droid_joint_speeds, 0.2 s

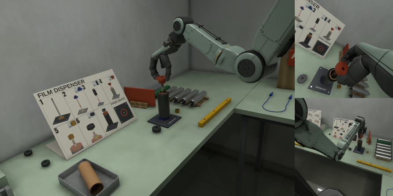R joints -33 21 96 5 -80 -7, 580 369 238, 0 0 -100, 75 66 0, 48, tips 20 22 149, 31 89 150, 8 90 150, -13 52 67. Torso joints 801. Camera -444 449 538, 93 0 -37, -3 -100 -8

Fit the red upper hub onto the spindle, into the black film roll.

[0.00, -0.02, -0.03, 0.00, 0.04, 0.00, 0.71, 0.000, 0.000, 0.000, 0.000, 0.000, 0.000, 0.000, 0.000, 0.000, 0.000, 0.000, 0.000, 0.000]
